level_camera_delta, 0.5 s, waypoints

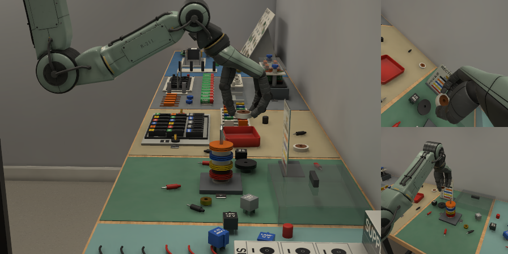R 129 347 1313, 0 100 0, 99 0 12, 34, tips 20 30 149, 27 82 150, 5 84 150, -16 77 146. Camera 515, 0 29 96, 100 0 0

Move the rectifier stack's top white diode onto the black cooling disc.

R510605514500500499486t501519496i499489497m501494498r500500500
